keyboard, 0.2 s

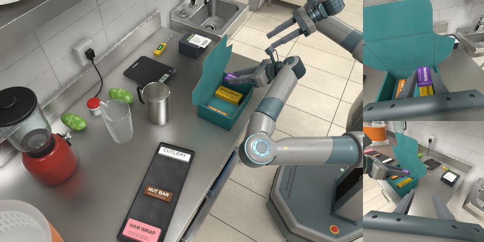R 385 762 1032, -80 59 -8, -10 0 100, 59. L 211 837 879, -69 57 44, 53 0 85, 44. Base. Camera 968, -1 79 61, 100 1 0

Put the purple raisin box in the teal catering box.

L> a4 f22 w1 x2
